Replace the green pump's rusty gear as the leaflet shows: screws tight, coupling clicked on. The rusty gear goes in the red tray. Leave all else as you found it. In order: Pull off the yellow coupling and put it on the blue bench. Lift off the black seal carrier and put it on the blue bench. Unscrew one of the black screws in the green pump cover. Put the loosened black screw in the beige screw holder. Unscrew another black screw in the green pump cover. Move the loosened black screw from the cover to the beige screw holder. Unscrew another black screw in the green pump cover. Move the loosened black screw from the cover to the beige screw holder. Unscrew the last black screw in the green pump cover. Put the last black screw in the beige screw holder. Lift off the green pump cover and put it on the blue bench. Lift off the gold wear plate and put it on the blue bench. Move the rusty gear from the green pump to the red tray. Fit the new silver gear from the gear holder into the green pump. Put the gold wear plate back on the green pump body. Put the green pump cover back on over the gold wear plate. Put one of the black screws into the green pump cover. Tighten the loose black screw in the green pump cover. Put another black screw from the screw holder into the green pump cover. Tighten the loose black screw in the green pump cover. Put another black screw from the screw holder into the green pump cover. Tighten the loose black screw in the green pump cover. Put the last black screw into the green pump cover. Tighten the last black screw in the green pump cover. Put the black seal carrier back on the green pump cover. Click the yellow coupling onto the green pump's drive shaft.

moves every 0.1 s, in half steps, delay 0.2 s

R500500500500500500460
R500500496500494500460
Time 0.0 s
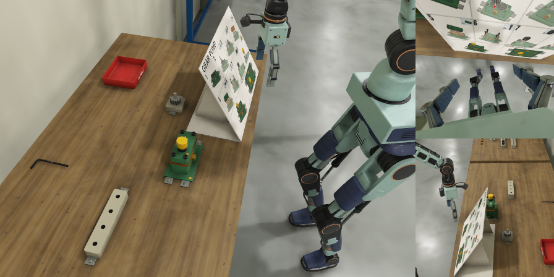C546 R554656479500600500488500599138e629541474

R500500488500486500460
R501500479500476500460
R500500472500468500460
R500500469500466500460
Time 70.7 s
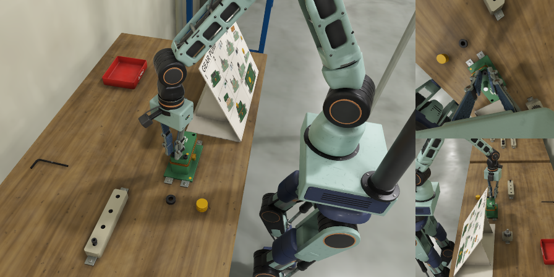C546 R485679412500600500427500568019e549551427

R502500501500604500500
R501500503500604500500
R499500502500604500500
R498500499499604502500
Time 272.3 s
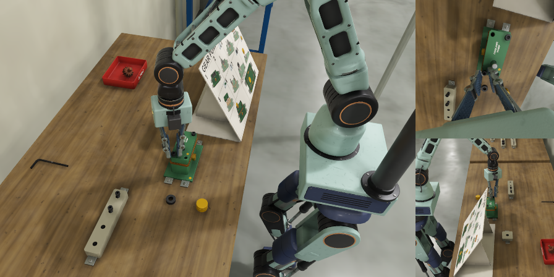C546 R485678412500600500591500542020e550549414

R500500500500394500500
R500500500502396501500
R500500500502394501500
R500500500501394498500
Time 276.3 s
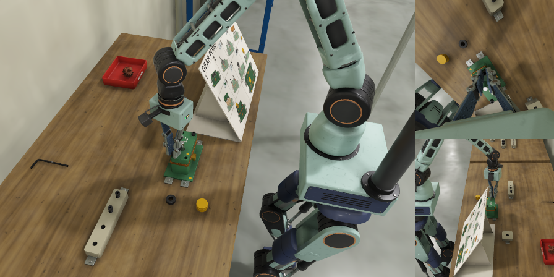C546 R484678412500600500426500567011e550550426

R504502500501600498500
R504502500499604497500
R504502500498602499500e500498484
R504502500500600500500
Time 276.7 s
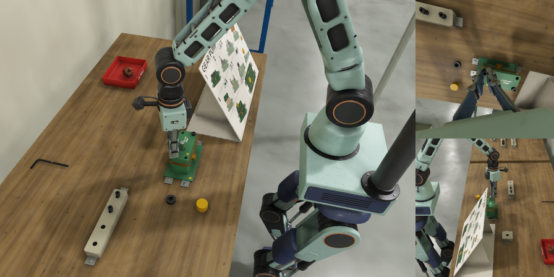C546 R484678412500600500496500600011e550549419

R504502500498602499500
R503502499498602499500
R503502499499602497500
R503502499499602497500
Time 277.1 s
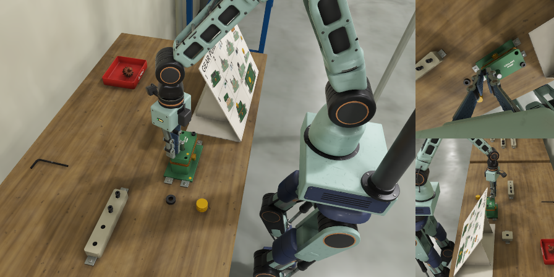C546 R484678413499600500568501574011e550549415

R503502499498604499500
R503502499500602500500
R503502499500604500500
R503502499500604500500
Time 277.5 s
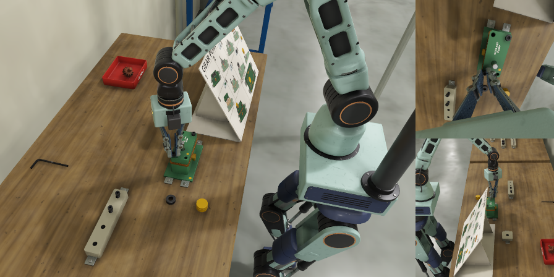C546 R484678413500600500600500504011e550549410

R503502499500602500500
R503502499498574499500
R502502501500534500500
R502502501500508500500
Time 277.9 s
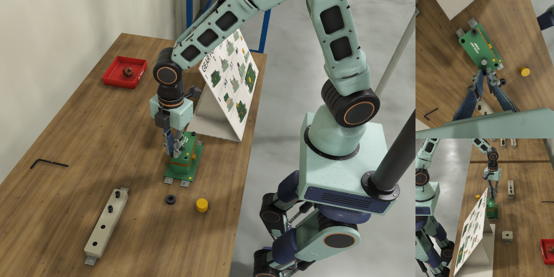C546 R484678412500600500575500434011e550549405

hold
R500502500500498500510
R500502500500498500509
hold
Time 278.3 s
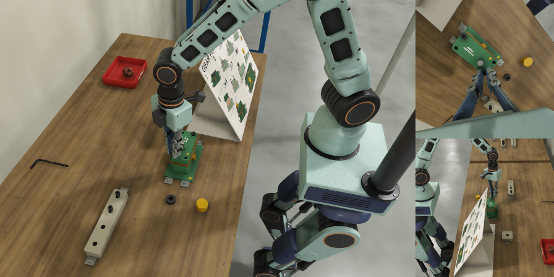C546 R484678412500600500569500428011e550549405

R500500500
hold
R500500500500472500500
R498500499500430500500
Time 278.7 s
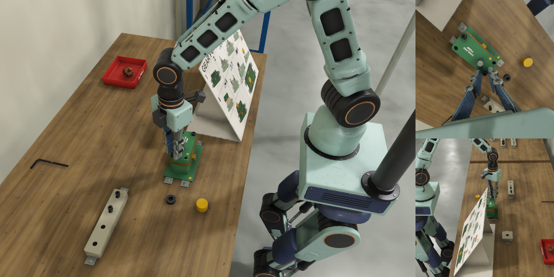C546 R485678412500600500570500428020e550549405

R497500501500404500500
R500500500500398500500
R500500500500398500500e501500529
R500500500500396500500
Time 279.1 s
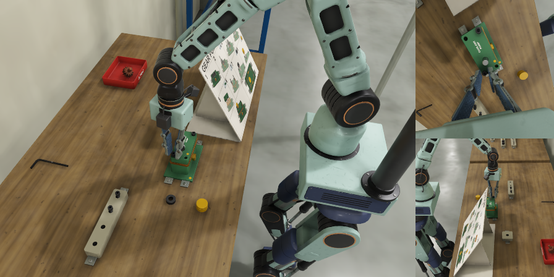C546 R484678412500600500597500475020e550549409

R500500500500396500500
R500500500502396501500
R500500500502398501500
R500500500500396500500
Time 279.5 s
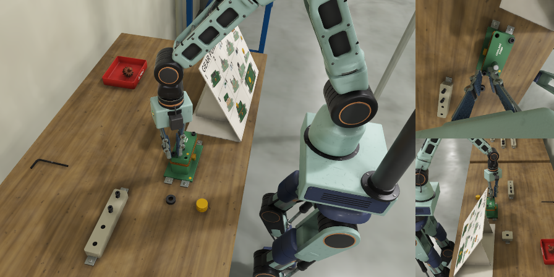C546 R484678412500600500586500551020e550549414

R500500500501398498500
R500500500501396498500
R498500499500396500500
R500500500500396500500
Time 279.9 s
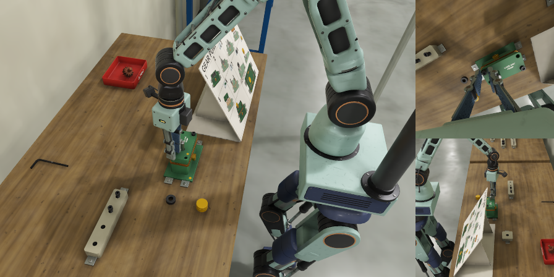C546 R484678412500600500524500597020e550550419

R500500500500398500500
R501500498500398500500e498506534
R500500500500396500500
R500500500500398500500
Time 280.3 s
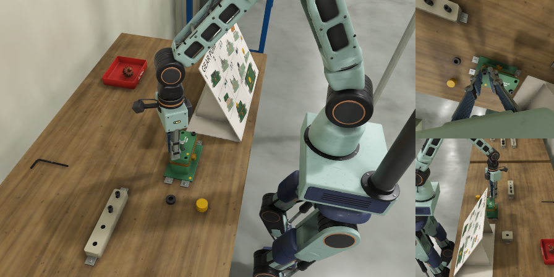C546 R484678412500600500447500585020e549551425

R500500500500398500500
R500500500502396501500
R500500500502396501500
R500500500500398500500
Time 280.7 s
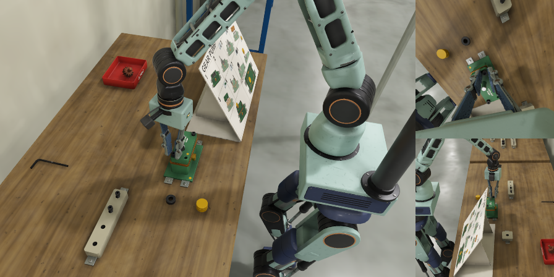C546 R484678412500600500401500512020e549552432

R500500500500396500500
R500500500500396500500
R501500498500396500500
R498500499500398500500
